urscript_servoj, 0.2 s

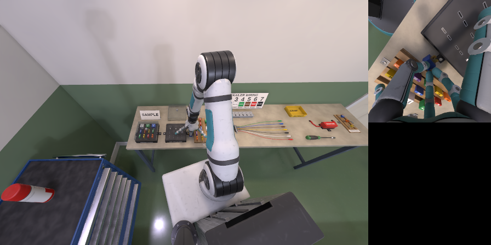R joints 8 36 125 0 19 18, 466 -55 898, 0 0 -100, 90 -44 0, 11, tips 0 -13 147, 113 -36 129, 8 11 146, -8 11 147, -113 -36 129. Torso joints 787. Base. Camera 11 163 1723, 55 -19 -81, -33 -94 0
servoj([0.1373, 0.6199, 2.1844, 0.0087, 0.3328, 0.3124])
rq_move(237)
set_thumb([0.000, -0.013, 0.147])
set_index([0.113, -0.036, 0.129])
set_middle([0.008, 0.011, 0.146])
set_ring([-0.008, 0.011, 0.147])
set_little([-0.113, -0.036, 0.129])
set_torso([0.787])
set_base([0.000, 0.000, 0.0000])

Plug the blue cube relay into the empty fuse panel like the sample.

servoj([0.1380, 0.6282, 2.1808, 0.0091, 0.3278, 0.3116])
set_thumb([0.000, -0.013, 0.146])
set_index([0.114, -0.037, 0.129])
set_ring([-0.008, 0.011, 0.146])
set_little([-0.114, -0.037, 0.128])
